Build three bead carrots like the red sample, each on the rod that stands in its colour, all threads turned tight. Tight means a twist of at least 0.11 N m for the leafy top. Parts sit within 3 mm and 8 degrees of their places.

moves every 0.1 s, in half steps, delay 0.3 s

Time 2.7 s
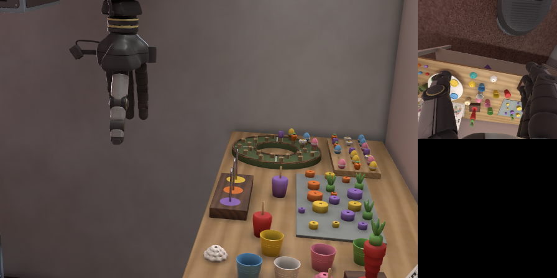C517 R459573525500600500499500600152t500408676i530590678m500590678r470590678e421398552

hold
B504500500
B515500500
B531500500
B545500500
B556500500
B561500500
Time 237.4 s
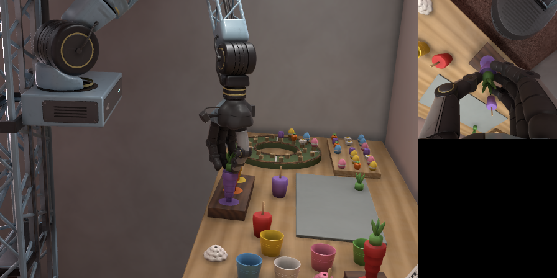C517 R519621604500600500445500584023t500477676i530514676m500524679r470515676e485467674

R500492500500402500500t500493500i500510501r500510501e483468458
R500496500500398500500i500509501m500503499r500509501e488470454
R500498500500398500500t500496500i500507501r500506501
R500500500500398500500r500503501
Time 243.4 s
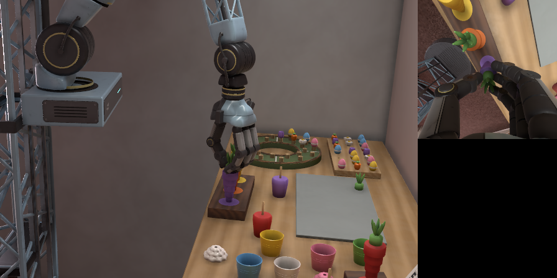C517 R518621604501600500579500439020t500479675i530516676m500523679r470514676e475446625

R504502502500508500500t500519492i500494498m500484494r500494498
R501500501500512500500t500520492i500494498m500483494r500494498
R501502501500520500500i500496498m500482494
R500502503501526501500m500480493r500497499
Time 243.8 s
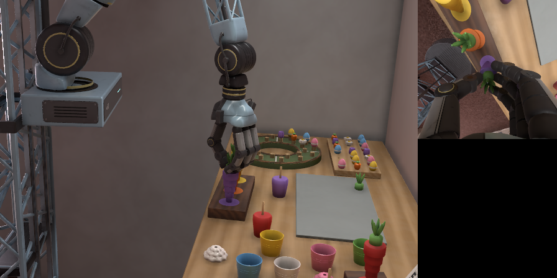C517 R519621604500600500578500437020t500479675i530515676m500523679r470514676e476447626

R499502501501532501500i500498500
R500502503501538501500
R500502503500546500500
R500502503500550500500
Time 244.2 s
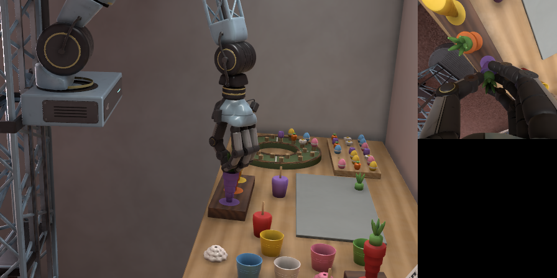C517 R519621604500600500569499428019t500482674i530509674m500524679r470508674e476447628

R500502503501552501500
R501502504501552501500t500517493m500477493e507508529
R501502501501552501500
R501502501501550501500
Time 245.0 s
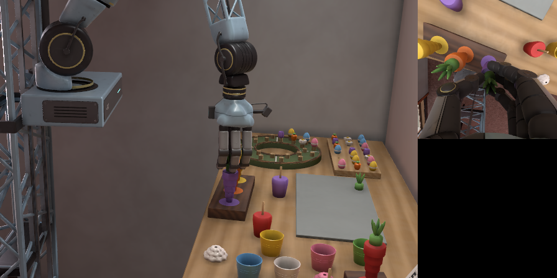C517 R519621605500600499510499401020t500483675i530508674m500526679r470507674e477449638

R500502500501552501500i500499499m500475491r500499500
R497502500503552500500
R499504501501552499500e507512529
R499504501500552500500
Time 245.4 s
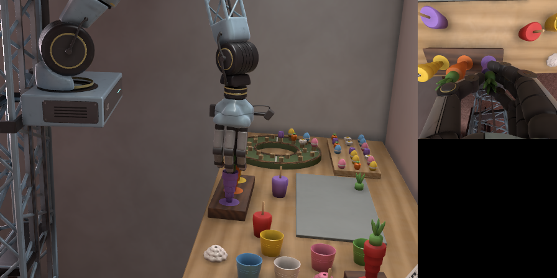C517 R520621605500600499474499403019t500483674i530508674m500526679r470507674e478450643

R497504503501552501500
R497504503501552501500
R499504501501554501500t500514494m500476492r500499500
R498504504500550500500t500513495m500474491
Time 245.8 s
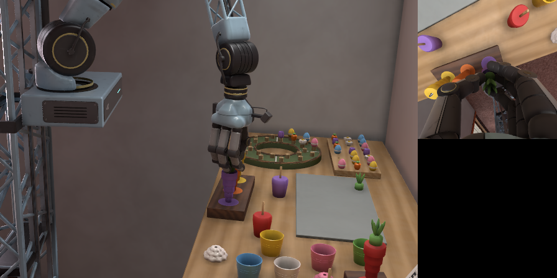C517 R520621604501600499442500419018t500484674i530507673m500526679r470506674e480452649

R498504504500532500500t500512495m500472490r500498500
hold
hold
Rt500511496m500480493
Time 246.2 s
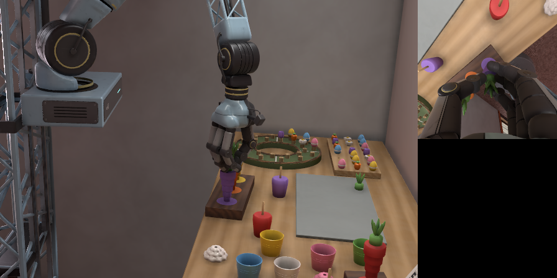C517 R520621604500600500417500444015t500487673i530507673m500525679r470506674e481455654

R500504503501498499500t500505498m500489497r500499500
Rt500499500m500499500r500501500
Ri500501500m500501500
R499504501t500499500r500501500
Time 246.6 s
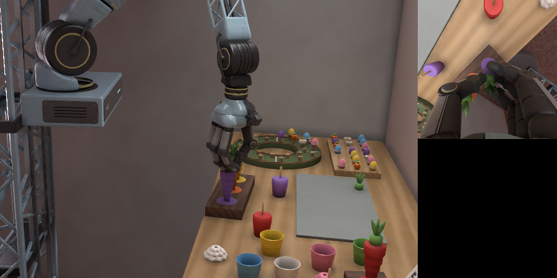C517 R520621604500600500414500449015t500486673i530507673m500525679r470506674e481455655

R497504500t500499500i500502500r500502500
R496504498t500498500i500503500m500501500r500503500
R496502498t500493500i500508501m500505499r500510501
R496502498t500486501i500514503m500508499r500518503
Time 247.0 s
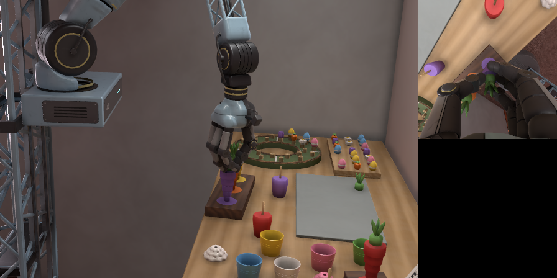C517 R520621604500600500415500448019t500485674i530508673m500527680r470506674e481455654

R496502498t500480502i500518504m500509499r500523504
R497498500i500518503m500509499r500523503
R499490499t500488501i500515502m500508500r500516502
R500474500i500510501m500504500r500508501
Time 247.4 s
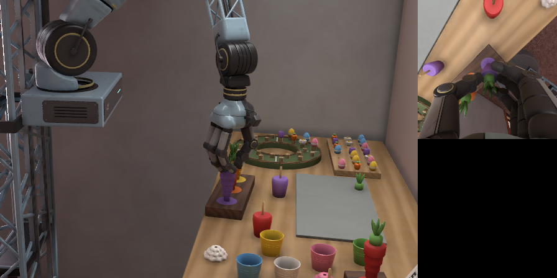C517 R519621604500600500415500448033t500476674i530518675m500532679r470518675e481455654

R500456500m500501500
R503432503500496500500m500498500
R510418505500492500500m500497500
R526420511499482501500i500501500
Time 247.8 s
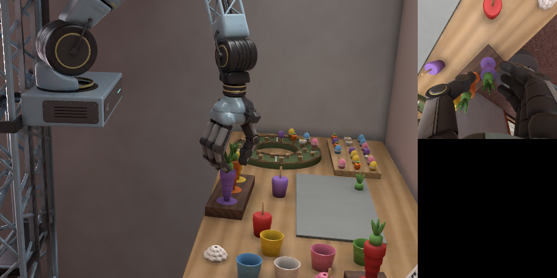C517 R519618604501600500415501448054t500462676i530535678m500540678r470536678e479453654

R546438520499468501500
R571470533500450503500
R590498542501434501500
R605522547500422500500
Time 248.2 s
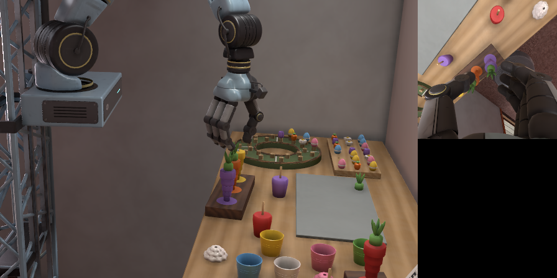C517 R522602605501600500419500441053t500461676i530536678m500538678r470536678e467446656

R614536550501416499500
R616542553501414499500
R618544552501412499500
R616544553501412499500e571556495
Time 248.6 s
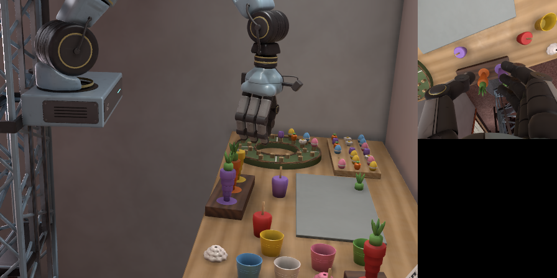C517 R541602614500600500456499410053t500461676i530537678m500537678r470536678e471449657

R614546553503412497500e571560492
R615548552503412497500e570562488
R615546552502414496500e570564482
R615546552502414496500
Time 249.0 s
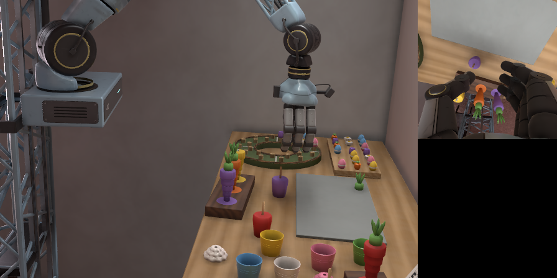C517 R565611624499600499516500401053t500461676i530537678m500537678r470536678e486460656

R615548552503412497500
R614550550501412499500
R614550550501414499500
R604546549502420496500
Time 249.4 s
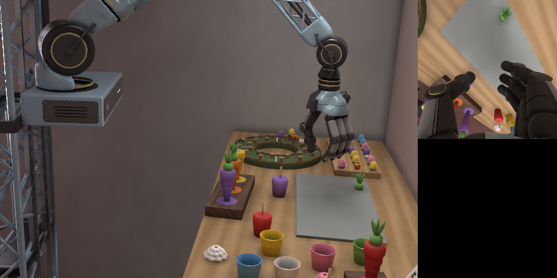C517 R588620635499600500570500428053t500461676i530537678m500537678r470536678e501474654

R593544542502428496500
R572536532503444497500
R553528522501462499500
R529516511501478499500
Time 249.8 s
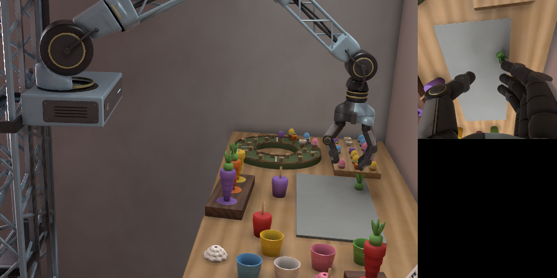C517 R610630645499600499598501479053t500461676i530537678m500537678r470536678e514492650

R514508506500490497500
hold
hold
R500500500501500499500
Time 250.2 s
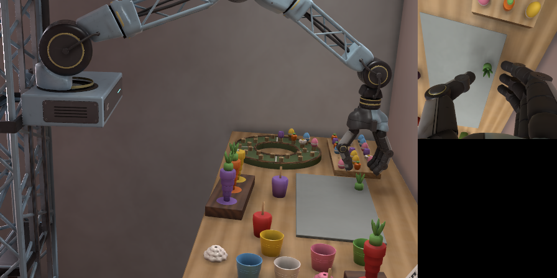C517 R619635649499600500600501504053t500461676i530537678m500537678r470536678e521505647

hold
hold
R497514500t500501500i500498500m500498500r500498500
R496530498t500505500i500495500m500494500r500495500
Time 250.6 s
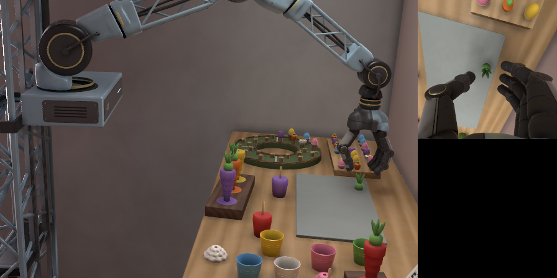C517 R620635649500600500600500504053t500461676i530537678m500537678r470536678e521505647

R494546500t500508500i500491500m500491500r500492500
R497550500t500511500i500489500m500489500r500490500
R497546500t500512500i500489500m500489500r500489500
R500536500t500511500i500490500m500494500r500490500
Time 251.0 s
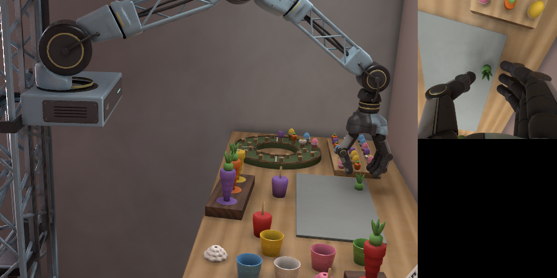C517 R619639649500600500600500504047t500463676i530534678m500534678r470533678e522506647

R500524500t500503499i500498499m500498499r500498499
R500512500t500500501i500499500m500498500r500499500
R500504500t500502500i500498500m500495500r500498500
Rt500502500i500499500m500499500r500499500
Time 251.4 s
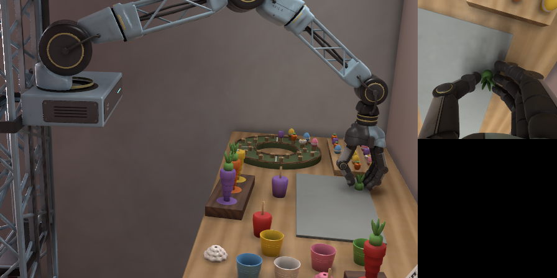C517 R619648649500600500600500504024t500476676i530521678m500523678r470522678e524512647

Rt500507498i500497499m500498499r500497499
Rt500510496i500496498m500496498r500496498
Rt500510496m500494498r500496499
Rt500509497i500496499m500492498r500496499
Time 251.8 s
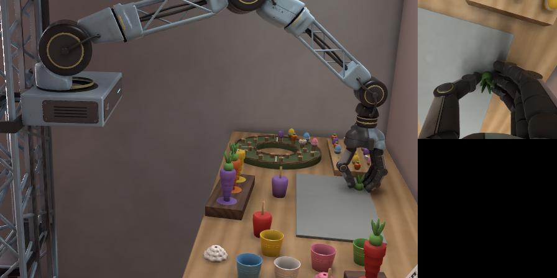C517 R619649649500600500600500504023t500476676i530520678m500522678r470521678e524513647

Rt500507498m500491497
Rm500490497
hold
R499498499t500507498i500499500m500489497
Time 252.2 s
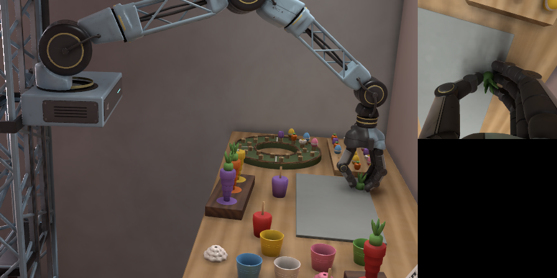C517 R619649649500600500600500504020t500480674i530516676m500524678r470516676e524513647

R497494500500496500500r500499500
R489486499500486500500
R476476500500474500500
R459468500500454500500
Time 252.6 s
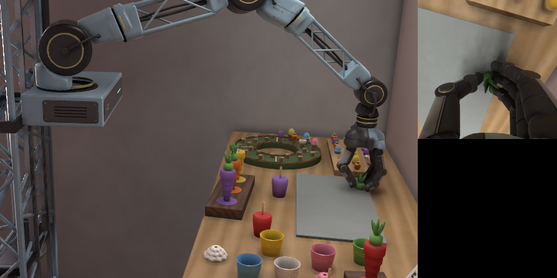C517 R619648649500600500600500505020t500480675i530515676m500524678r470516676e524512647

R442462499500436500500
R426462500500418500500e467418476
R417462498500404500500
R412466499499398501500
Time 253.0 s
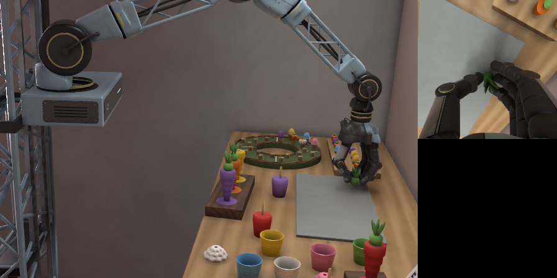C517 R614644649500600500597499523020t500480675i530514676m500524678r470515676e522505645

R409466499499396501500
R409468499499396501500
R409468499500396503500
R409470499500396503500
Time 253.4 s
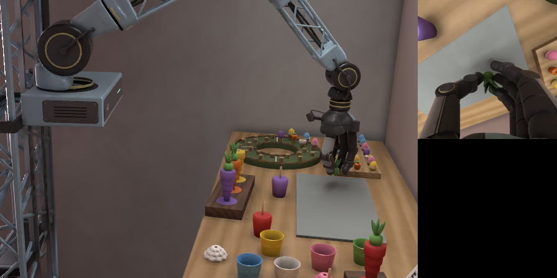C517 R596636649501600500558499582020t500480675i530514676m500524678r470515676e514488639

R409470499500396503500
R409470499501396501500
R409470499501396501500i500499500m500488496
R411472497499398501500
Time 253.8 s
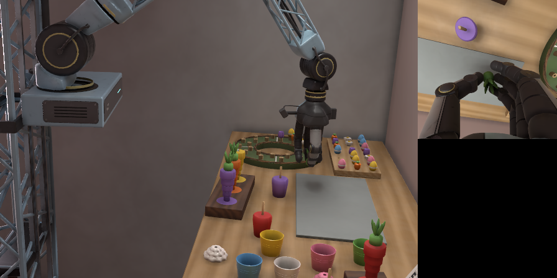C517 R578630649501600500487500599020t500480675i530514676m500524678r470515676e506474628

R409472499499398501500
R409472499500396500500e454460455
R410472496501396501500
R411472497500396503500
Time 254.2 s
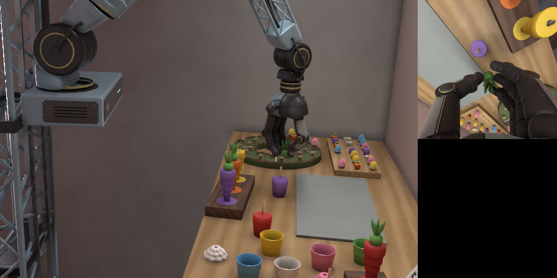C517 R559624649501600500424501565020t500480675i530514676m500524678r470515676e497464618

R412474499500400503500
R416478500500406503500
R424482499500416500500
R441488500500434500500e475490463
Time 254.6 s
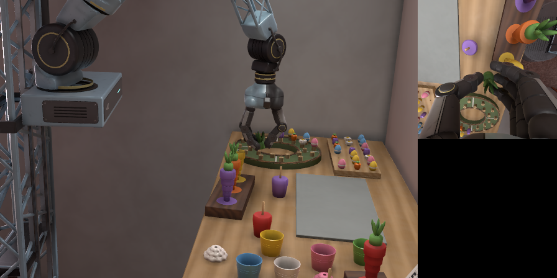C517 R541619649501600500400501497020t500480675i530514676m500524678r470515676e487456609

R459492500501454501500e488500457
R476498498500474503500e499508460
R489500499500488503500e504510472
hold
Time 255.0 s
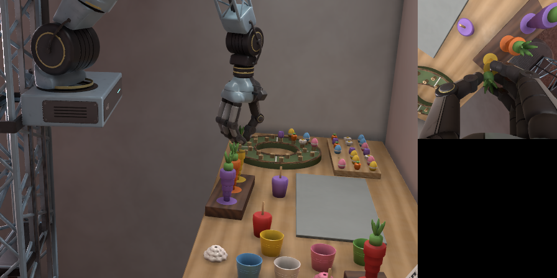C517 R527615649501600500416501446020t500480675i530514676m500524678r470515676e479452602

hold
hold
hold
hold
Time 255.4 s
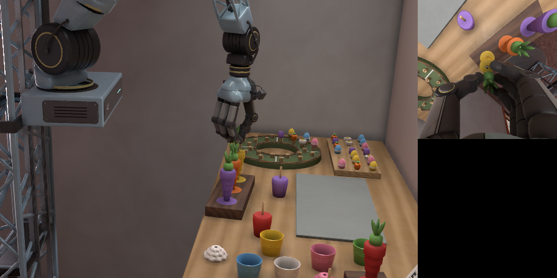C517 R524615649500600500421500439020t500480675i530514676m500524678r470515676e479453596

R503502497
R506504495
R510508491
R512512489
R510518491
R507520496
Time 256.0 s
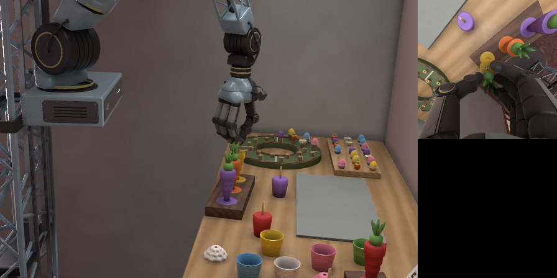C517 R525616648500600500421500439020t500480675i530514676m500524678r470515676e480453596

R503516500t500506498m500487495r500499500
R500510500
hold
hold
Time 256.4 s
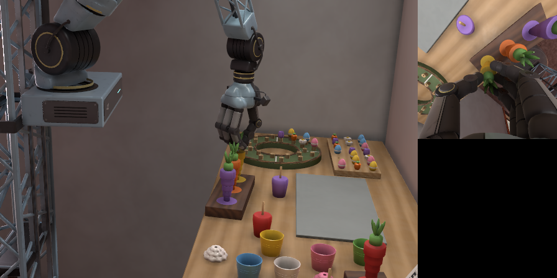C517 R527619647500600500421500439020t500480675i530514676m500524678r470515676e483456595

hold
hold
R503498500501510499500
R503498500501528499500
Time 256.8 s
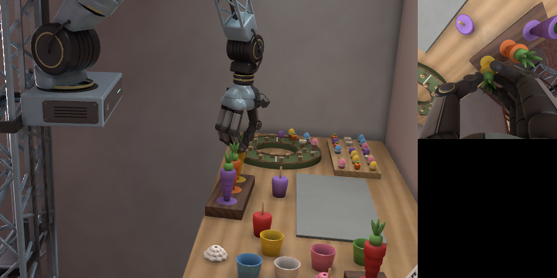C517 R527620647500600500421500439020t500480675i530514676m500523678r470514676e484457595

R503498500500560500500
R501500499500588500500t500507498m500488496
R501500499500606500500
R499500499500612500500
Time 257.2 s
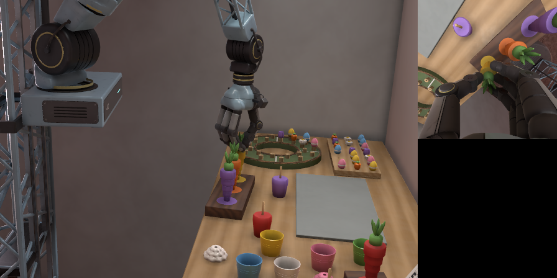C517 R527620647500600500414500449020t500480675i530514676m500523678r470514676e483456596

R500498500500612500500m500487496
R500498500500614500500t500506498
R500498500500616500500
R499500499499618501500
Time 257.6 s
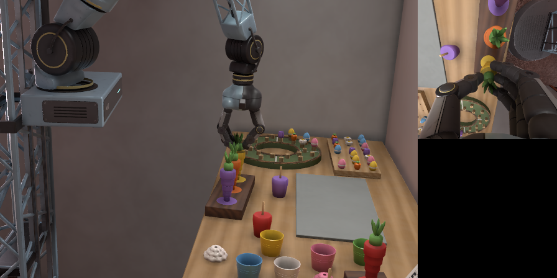C517 R527620646500600500402500520020t500480675i530513676m500524678r470514676e481452606

R499500501499618501500
R499500501500618500500
R499500501500618500500
R499500501500620500500
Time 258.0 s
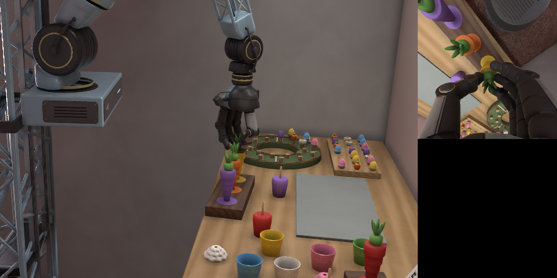C517 R526620646500600500447500585020t500480675i530513676m500524678r470514676e479449617

R501498501500620500500
R501498501500620500500
R501500501500618500500t500505499
R500500503500618500500
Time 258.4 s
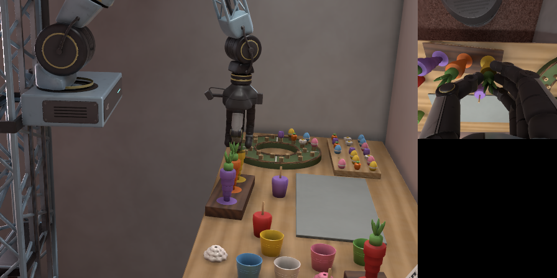C517 R525620646500600500526500596020t500480675i530513676m500524678r470514676e477447627

R500500503499618501500
R501500501499618501500e487502563
R501500501499618501500i500501501m500489498r500501501
R501500501499618499500t500504499m500490498
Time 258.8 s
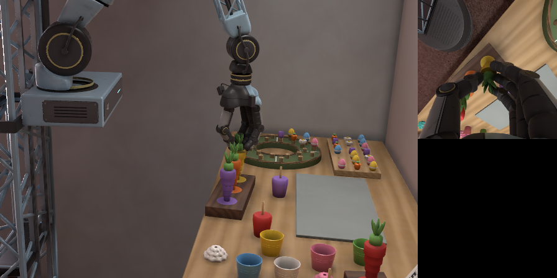C517 R525620647500600501589499545020t500480676i530513676m500524678r470514676e475447637

R503500500499618499500
R500500500500618500500t500503499i500501501m500491498r500501501
R500502500500618500500t500502499i500502500m500493498r500502500
R501502499499616501500t500501499i500502500m500494498r500502500
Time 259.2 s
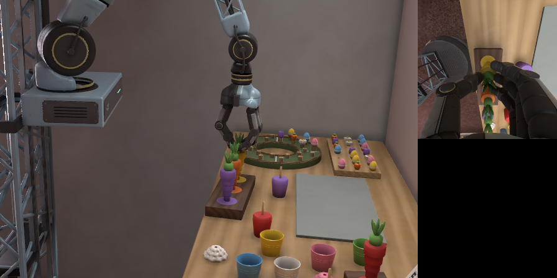C517 R526620648500600500593500464020t500479676i530515677m500523678r470515677e473448649

R500502500499614501500i500502500r500502500
R500502500500614500500m500495499
R501500499500612500500t500504499i500499500m500492498r500499500
R501500499499612501500t500507497i500497499m500490497r500498499
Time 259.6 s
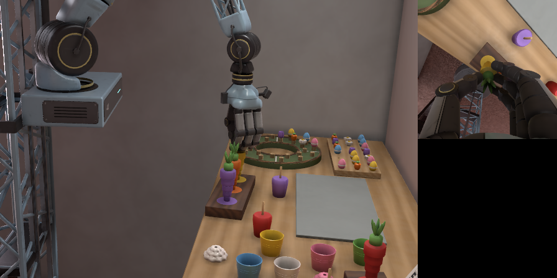C517 R527620648500600500537500407021t500478676i530516677m500523678r470517677e471450659

R501502499499610501500t500509497m500490497r500497499
R499502499500608500500
R500500497500606500500t500507498e489526562
R500500497500604500500
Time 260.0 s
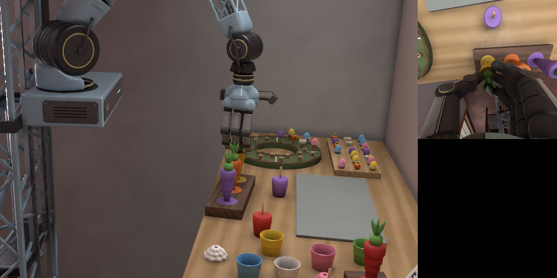C517 R527620647500600500459500409021t500479675i530515677m500523678r470516677e469453670

R499502499499602501500t500506498
R497500497499602501500m500492497r500501500
R497502497499602501500t500505499i500501501m500491498
R497502497500602500500t500504499m500491497r500501501
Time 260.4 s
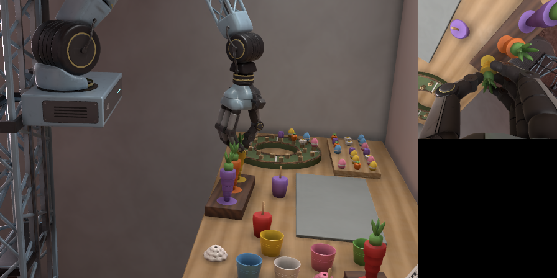C517 R527620647500600501412500453020t500480675i530514676m500523679r470515676e467458682

R497500497500600500500
R499502499500586500500t500504499m500493498r500501501e491534546
R499502499500552500500t500503499i500501500
Rt500502499r500501500
